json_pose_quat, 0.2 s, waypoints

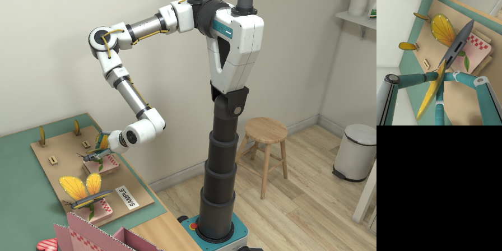R 491 -142 149, 32 -71 -63, -3 65 -76, 0, tips 0 -8 199, 3 4 199, -5 4 198. Base. Camera 762 997 1027, -42 -72 -55, -87 49 4
{"arm": {"position": [0.491, -0.142, 0.149], "rotation": [0.139, -0.081, 0.898, -0.409], "gripper": 0.000, "thumb": [0.000, -0.008, 0.199], "index": [0.003, 0.004, 0.199], "middle": [-0.005, 0.004, 0.198]}, "base": [0.000, 0.000, 0.000]}

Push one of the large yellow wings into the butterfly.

{"arm": {"position": [0.486, -0.144, 0.132], "rotation": [0.139, -0.103, 0.894, -0.413], "gripper": 0.020, "thumb": [0.000, 0.010, 0.192], "index": [-0.018, -0.010, 0.188], "middle": [0.016, -0.010, 0.188]}}
